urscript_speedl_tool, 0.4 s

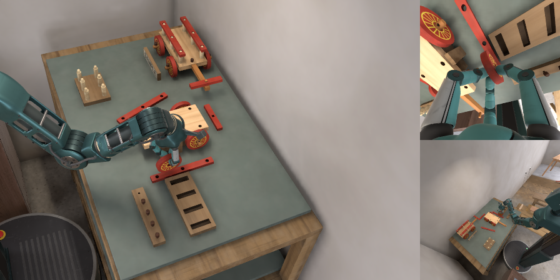R -45 1119 894, -1 100 9, -57 7 -82, 13, tips 0 -12 149, 18 10 152, -10 6 149. Base. Camera 2040, 5 76 65, 100 -7 0

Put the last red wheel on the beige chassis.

speedl(in_tool([-0.059, -0.028, 0.061, -0.03, -0.02, 0.00]), a=5)
rq_move(255)
set_thumb([0.000, 0.000, 0.000])
set_index([0.000, 0.000, 0.000])
set_middle([0.000, 0.000, 0.000])
set_base([0.000, 0.000, 0.000])
